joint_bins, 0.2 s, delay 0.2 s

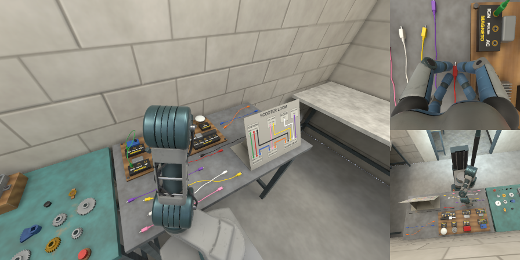R joints -37 69 8 130 -29 49 36, 455 77 915, 0 37 -93, 69 -67 -27, 21, tips 0 -20 156, 19 0 156, 0 20 156, -20 0 157. Torso joints 576. Base. Head -28 42. Camera 15 124 1555, 65 -34 -68, -46 -89 0

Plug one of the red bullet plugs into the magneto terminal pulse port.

107 118 104 130 141 143 120 31 128 128 128 128 128 128 128 128 128 128 128 128 128 128 128 128 128 128
